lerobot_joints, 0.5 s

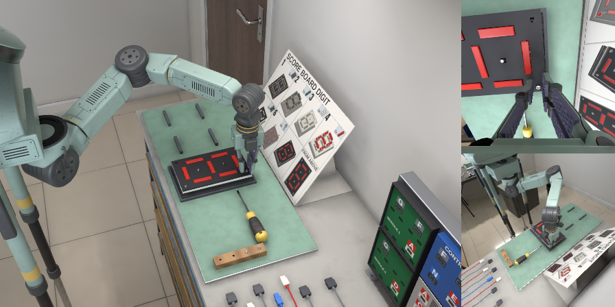R joints -40 109 91 92 71 88 -136, 759 -66 67, 0 0 -100, 100 -10 0, 15. Torso joints 618. Base. Camera 333 -1082 1115, 26 69 -67, 94 -34 0
{"j1.pos": -40.3, "j2.pos": 109.2, "j3.pos": 91.4, "j4.pos": 92.2, "j5.pos": 70.9, "j6.pos": 88.1, "j7.pos": -135.8, "grip.pos": 12, "t1.pos": 617.8, "forward.pos": 0.0, "left.pos": 0.0, "turn_left.pos": 0.0}

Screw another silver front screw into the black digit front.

{"j1.pos": -40.5, "j2.pos": 111.7, "j3.pos": 93.6, "j4.pos": 92.8, "j5.pos": 68.5, "j6.pos": 85.8, "j7.pos": -160.1, "grip.pos": 12, "t1.pos": 617.8, "forward.pos": -0.1, "left.pos": -0.1, "turn_left.pos": 0.0}
